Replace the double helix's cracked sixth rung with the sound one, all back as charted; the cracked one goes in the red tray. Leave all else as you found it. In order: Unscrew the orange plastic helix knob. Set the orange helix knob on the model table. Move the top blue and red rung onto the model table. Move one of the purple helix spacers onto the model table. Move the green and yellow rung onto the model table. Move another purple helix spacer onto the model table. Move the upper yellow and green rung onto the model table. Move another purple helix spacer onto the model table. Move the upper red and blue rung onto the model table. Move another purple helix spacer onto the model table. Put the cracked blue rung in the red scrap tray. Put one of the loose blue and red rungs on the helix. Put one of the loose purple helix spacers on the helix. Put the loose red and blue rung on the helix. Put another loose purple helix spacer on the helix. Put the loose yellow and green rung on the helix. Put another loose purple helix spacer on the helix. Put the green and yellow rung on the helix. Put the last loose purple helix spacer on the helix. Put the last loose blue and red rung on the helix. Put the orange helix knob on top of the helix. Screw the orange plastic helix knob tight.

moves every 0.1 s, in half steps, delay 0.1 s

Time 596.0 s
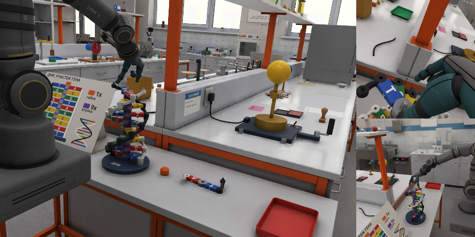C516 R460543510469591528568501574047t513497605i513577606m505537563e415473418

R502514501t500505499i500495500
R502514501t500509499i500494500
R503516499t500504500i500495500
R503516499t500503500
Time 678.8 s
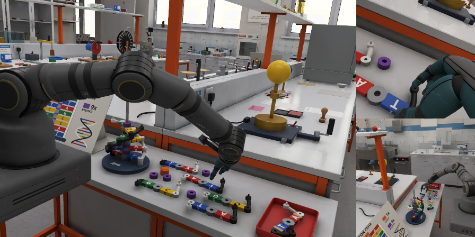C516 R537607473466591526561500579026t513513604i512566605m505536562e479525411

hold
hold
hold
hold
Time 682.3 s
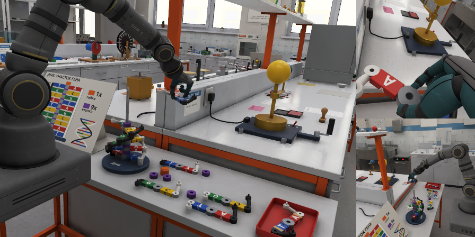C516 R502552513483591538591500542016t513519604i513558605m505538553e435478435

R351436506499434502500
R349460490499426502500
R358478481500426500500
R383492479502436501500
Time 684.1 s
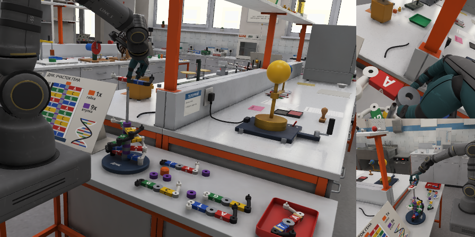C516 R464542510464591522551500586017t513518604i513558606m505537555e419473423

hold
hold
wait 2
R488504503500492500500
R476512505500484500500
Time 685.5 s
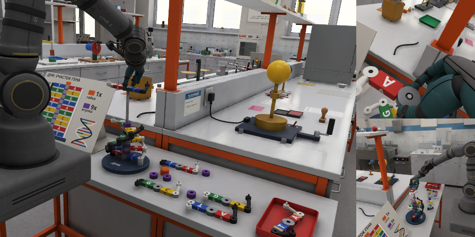C516 R460550510462591519545500590017t512518604i513558606m505537555e422473425

R501602498t501507499i500494499
R501604498
R501596498498500499500
R503580499
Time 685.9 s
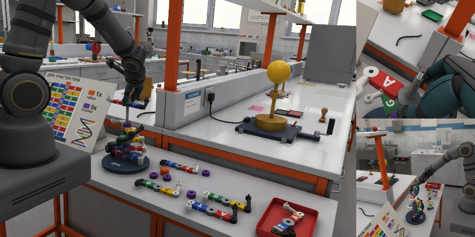C516 R460564510462591519544500590017t513518604i512558606m505537555e428475430

R501552498
R501528498t500506499
hold
hold
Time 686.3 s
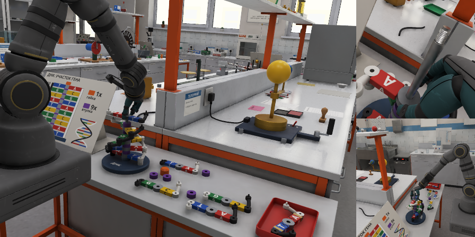C516 R460575510462591518544501590017t513518604i512558606m505537555e434478434

R502500501
hold
hold
R500504500501496498500
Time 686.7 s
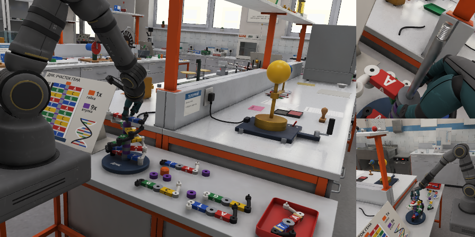C516 R460575510462591518544501590017t513518604i512558606m505537555e434478435

R500508500502494495500
R500512500
R500514500502496496500t500504499i501495499
R500512500t500501500i500498500
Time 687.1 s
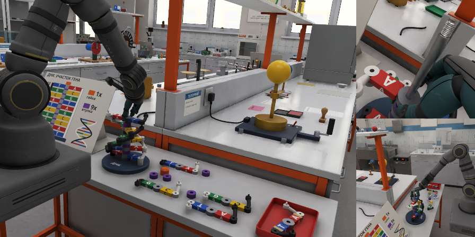C516 R460576510464591518542499591017t513518604i512558606m505537555e435478435

Rt500499500i500501500
Rt500499500i500502500
R502498501t500498500i500502500
R502480501t500498500i500503500
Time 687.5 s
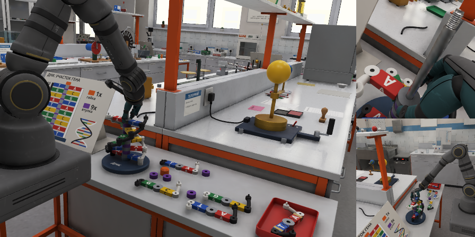C516 R460578510464592518542498591019t513517605i512560606m505538555e436479436

R502456501t500495500i500507500m500500501
R500426500t500496500m500499504
R500404500t500498500i500503499m500500505
R500390500m500500505
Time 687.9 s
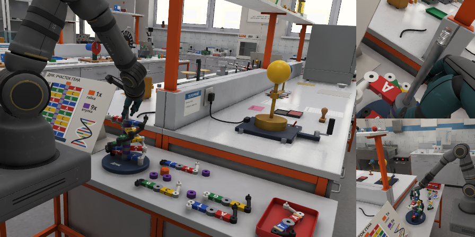C516 R460572510464592518542498591026t513513605i512565606m505537556e432477434

R501384498m500500504
R501382498
R503382499
R505386498
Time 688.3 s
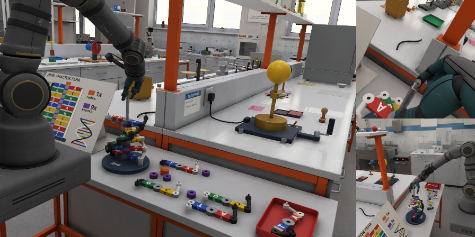C516 R460555510464592518542498591026t513513605i512566605m505537562e424474427

R514398493t500501500i501499500
R532430482499502502500t500505500i501495500m500500499
R556470468499504502500t500501500i501500500m500500501
R578524458499506502500i500500501
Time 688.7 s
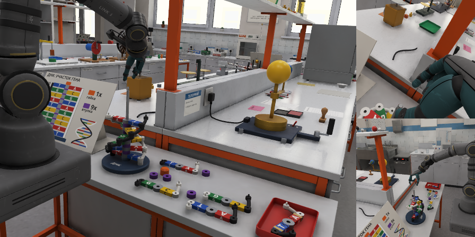C516 R462539509464592518542498591024t513514605i513565605m505537562e419473422

R591568453501506503500i500502500m500500501
R595606454
R591630457499502502500
R585644461
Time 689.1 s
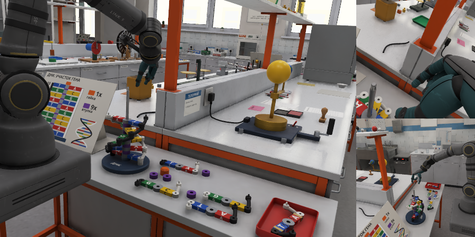C516 R474545503463591519544499590024t513514605i513565605m505537563e425474425

R579650461
R576652457500502500500
R571652453500504500500
R567652449500508500500
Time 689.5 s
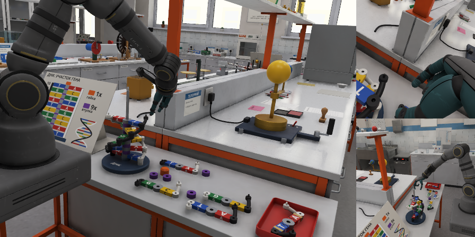C516 R487568497463591519544500590024t513514605i513565605m505537563e441480433

R563650447500510500500
R556646448500510500500
R551636450500508500500
R542612460500508500500
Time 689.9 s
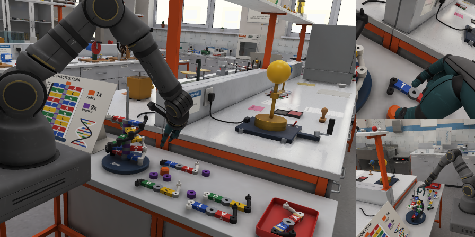C516 R498592489463591521548500588024t513514605i513565605m505537563e458492435

R532584468
R519550482
R509526491
hold
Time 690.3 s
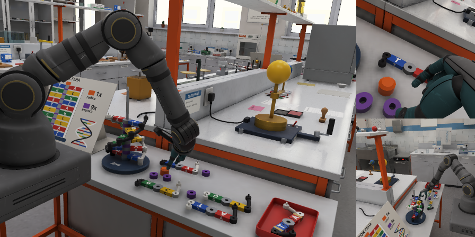C516 R503607483463590522551500586024t513514605i513565605m505537563e467502435

hold
hold
hold
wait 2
R490512507
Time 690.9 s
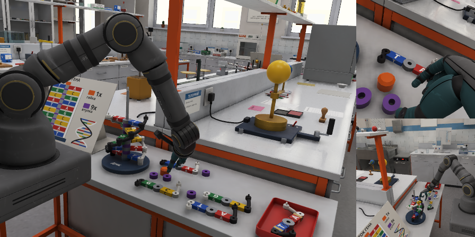C516 R504609483464591522551500586024t513514605i513565605m505537563e468503434

R482526512
R478540514
R479544513498502499500
R485542509
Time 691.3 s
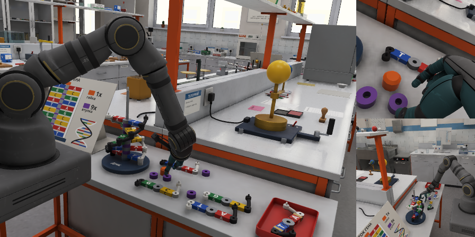C516 R501613484464591522551500586024t513514605i513565605m505537563e469505435

R489536506t500503500i500498500
R494526504500500500500t500505500i500496500
R497516503t500505500
R499508502t500505500i500496500
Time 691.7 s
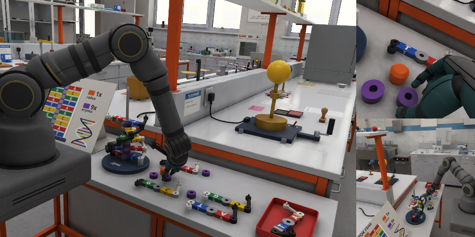C516 R500618485464591522552500586020t513517605i513563605m505537563e471508435

Rt500505500i500496500
Ri500496500
R500496500t500504500i500496500
R500476500t500501500i499500500
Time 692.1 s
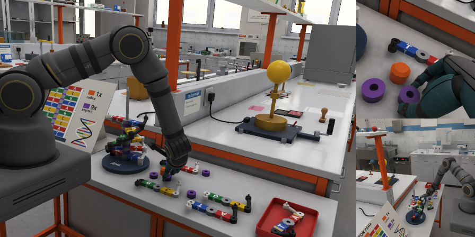C516 R500619486464591522552500586014t513521605i513559605m505537563e471509435

R500448500t500507498i500494499m500500499
R499406502t501513496i502488497m500500497
R496372505t501516495i502484495
R485346515t501514496m500500497
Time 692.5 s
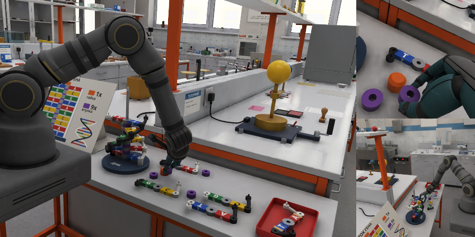C516 R500610486464591522552500586011t513524604i513558605m505537561e468504435

R469334526t501515496i502484496m500500497
R454330539500498500500
R444332547499496502500i502485496m500500497
R437334553499490502500
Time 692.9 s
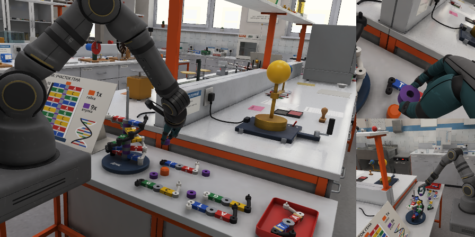C516 R495584490465591522552500586011t513524604i513558605m505537558e454488434

R434336556499484502500
R429340561500478500500m500500498
R424348563500476500500
R409370567499478502500
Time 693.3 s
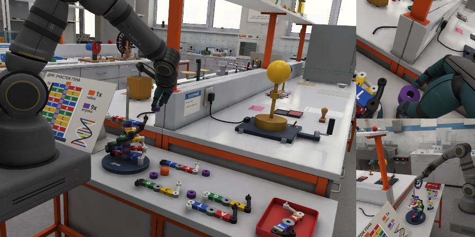C516 R484559498463591519544500590011t513523604i513557605m505537555e437478431

R397396568499482502500m500501498
R402430559501488503500
R418458547502492501500
R448480527
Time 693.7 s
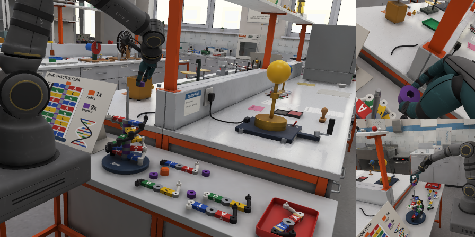C516 R469543508461591515536500593012t513523604i512557605m505538553e427474427

hold
hold
hold
hold
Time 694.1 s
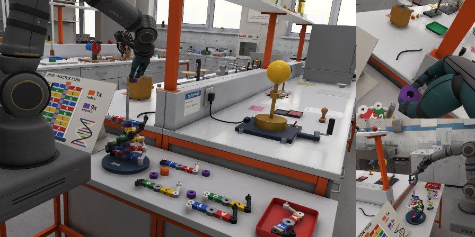C516 R464541511461591515535500594012t513523604i512557605m505538553e424474426

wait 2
R488506497
R477514497502500501500
R474518495
R480522496
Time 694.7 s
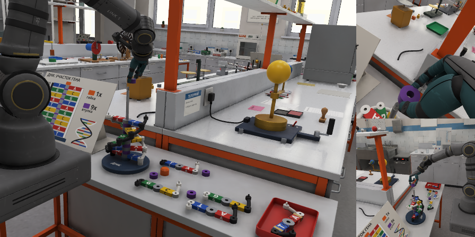C516 R462542510461591515535499594012t513523604i512557605m505538553e423474426

R490522498
R496526498
R500532500t500515495i503484495
R500540500
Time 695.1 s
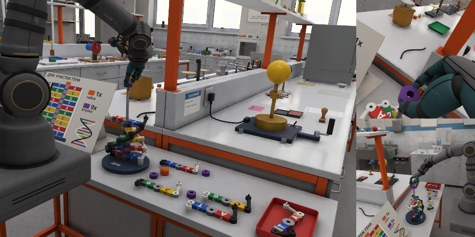C516 R460546510460590516535499594012t513523604i512557605m505538553e422474425

R502556501
R500574500
R502588501
R503596499
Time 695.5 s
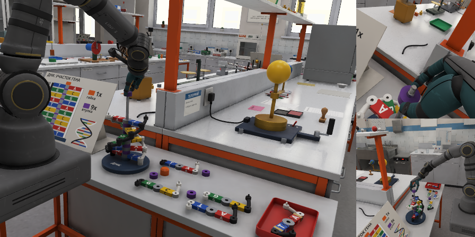C516 R460555510460590516534499594012t512523604i514557605m505538553e425474428

R501596498
R501590498501500498500
R500570500
R500548500t502512497i501489497
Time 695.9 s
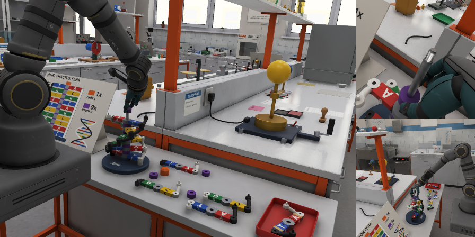C516 R460570510460590516534499594012t511523604i514557605m505538553e432477433

R500528500500500500500t500504499i500496499
R503516499t500499500i500501500
Rt500499500i500501500
R502498501t500498500i500502500
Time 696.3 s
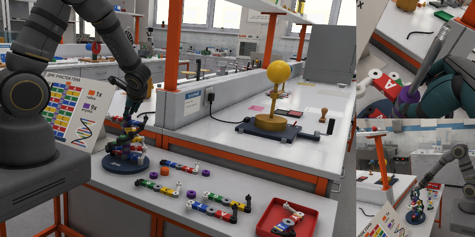C516 R460575510461591516534499594014t511522604i514559605m505538553e436479435

R500478500t500498500i500502500
R500454500t500493500i500506500m500500501
R500424500t501493500m500499504
R500400500i500503500m500500505
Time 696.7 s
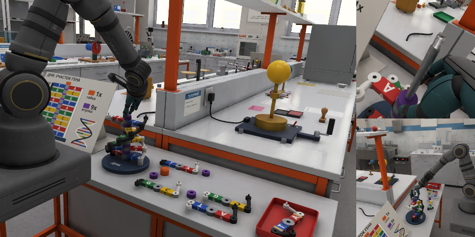C516 R460571510461591516534499594020t511518604i513563605m505538553e434478435

R502384501i499501500m500500505
R502378501m500500505
R503376499m500499504
R503380499t500499500i500501500m500499503
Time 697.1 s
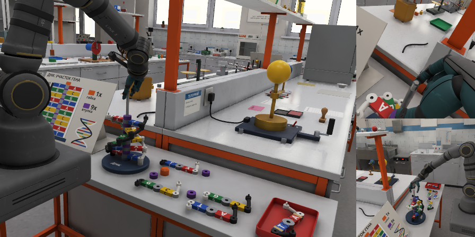C516 R460553510461591516534498594025t512514604i513565605m505537560e426475429

R512402492
R527430484m500500501
R551478468
R575520454
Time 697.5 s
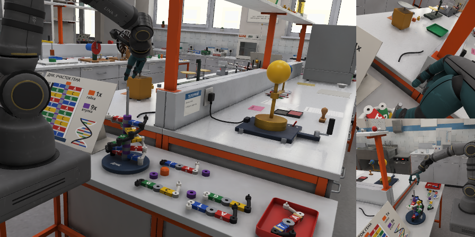C516 R462539509461591516534499594025t512513604i513566605m505536562e421473424

R598558441
R614582430
R623592421
R621596414500502500500
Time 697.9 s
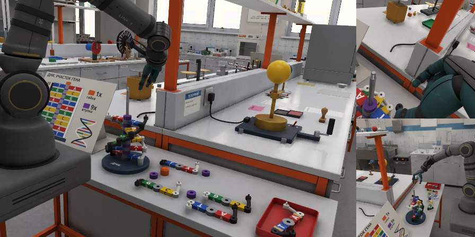C516 R477547500460590516534499594025t512513604i513566605m505537562e428475427

R618598408
R612600401498502499500
R606600394
R600600389
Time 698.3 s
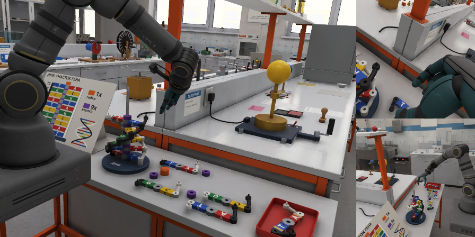C516 R496562485460590516535499594025t512513604i513566605m505537562e443480431

R595600385498502499500
R593600384498504499500
R592602386498508499500
R591604385498510499500
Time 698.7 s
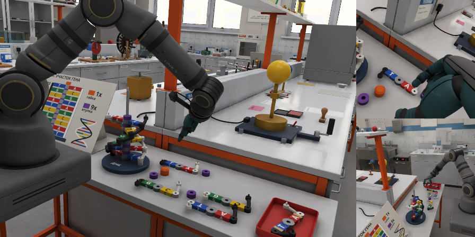C516 R511578467460590516536500593025t512513604i513566605m505537562e458490429

R589606388500514500500
R588608390498518499500
R586606396498520499500
R582600403499520497500
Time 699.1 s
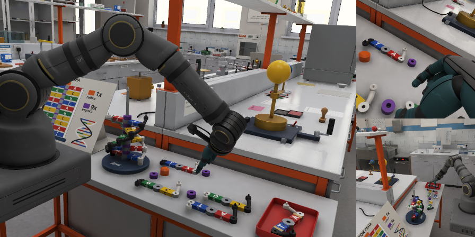C516 R526594450461590518542500591025t512513604i513566605m505537562e471505424

R568582421499518497500
R550562441
R531536465500508500500
R516518483
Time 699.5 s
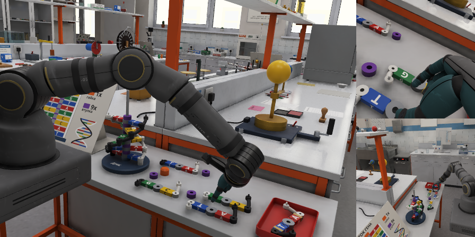C516 R536607438463591521550500587025t512513604i513566605m505537562e478522416

hold
hold
hold
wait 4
R499498502
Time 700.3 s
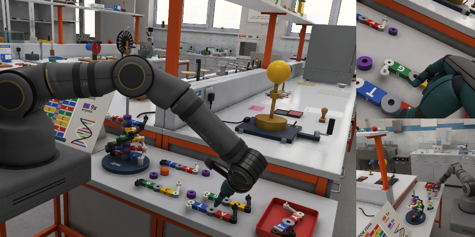C516 R537609436463590522551500586025t512513604i513566605m505537562e479525415

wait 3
R489514506
R480528511
R476540515499500497500
R478544514
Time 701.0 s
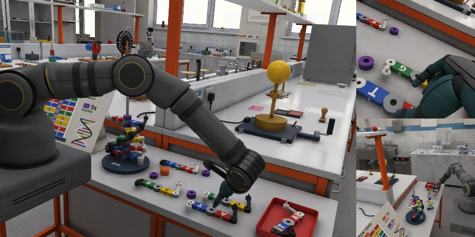C516 R536610437463590522551500586025t512513604i513566605m505537562e479525415

R483542510
R488538508t501503500i500497500
R494526504t501505500i500495500
R497516503t500505500
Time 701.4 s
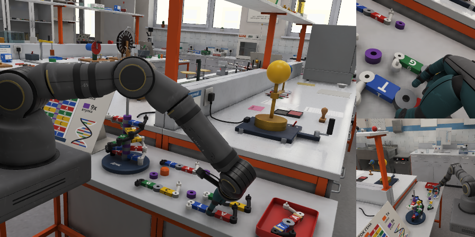C516 R533617439464591521551500586025t512513604i513565605m505537562e479526416

Rt500504500i500495500
Rt500504500i500495500
Rt500504500i500495500
R500498500i500497499
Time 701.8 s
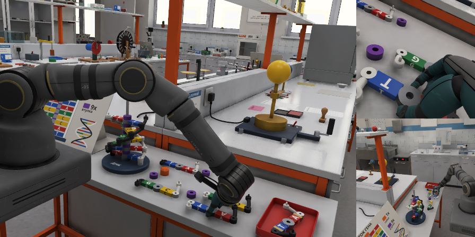C516 R533619439464591521551500586018t513518605i513560606m505537562e480527416

R499480502t500508498i501492498m500500498
R499454502t501512497i502489497m500500497
R498414504t501509498i501491498
R495382506500498500500m500500497
R480364526499490502500i501491498m500500497
